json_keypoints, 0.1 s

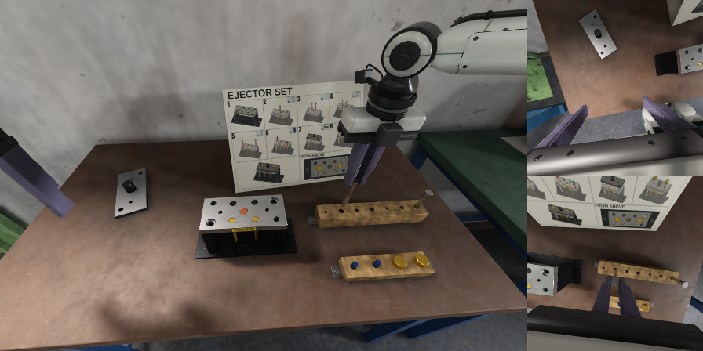R 486 -209 164, 0 0 -100, 6 -100 0, 17. L 346 373 250, 0 0 -100, 0 -100 0, 128. Base. Camera 152 0 507, 71 0 -71, 0 -100 0
{"right": {"points": [485.5, -209.2, 284.3, 484.8, -190.8, 164.3, 487.2, -227.5, 164.3]}, "left": {"points": [345.8, 372.8, 369.9, 345.8, 298.7, 249.9, 345.7, 446.7, 249.8]}, "base": [0.0, 0.0, 0.000]}

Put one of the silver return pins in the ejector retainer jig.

{"right": {"points": [481.9, -195.9, 333.3, 481.4, -185.9, 213.3, 482.7, -206.3, 213.3]}, "left": {"points": [345.7, 373.0, 369.7, 345.7, 298.8, 249.8, 345.6, 446.8, 249.6]}, "base": [-0.1, 0.0, 0.000]}
